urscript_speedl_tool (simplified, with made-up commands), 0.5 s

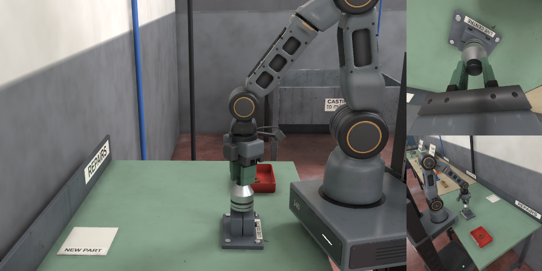R 91 447 1029, 0 100 0, 55 0 -83, 30. Base. Camera 603, 0 31 95, 100 1 0

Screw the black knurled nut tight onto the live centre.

speedl(in_tool([0.000, 0.001, 0.001, 0.01, 0.00, 2.24]), a=5)
rq_move(255)
set_base([0.000, 0.000, 0.000])
